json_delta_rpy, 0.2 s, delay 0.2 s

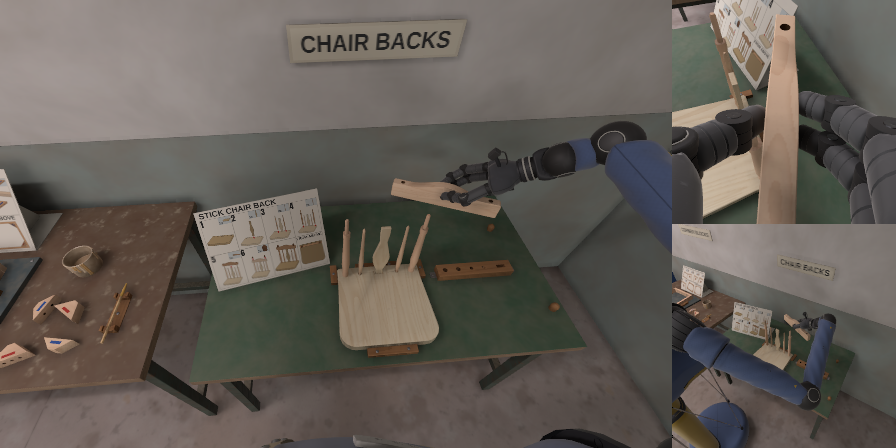R 764 -351 407, 29 75 -59, 93 -36 0, 18, tips 0 -23 176, 15 18 178, -15 17 178. Base. Camera 134 -13 998, 66 -2 -75, -3 -100 -1

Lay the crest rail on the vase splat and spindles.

{"arm": {"position": {"x": 4.0, "y": 34.1, "z": -3.3}, "rotation": {"roll": 0.1, "pitch": -0.5, "yaw": 7.3}, "grip": 0.02}}
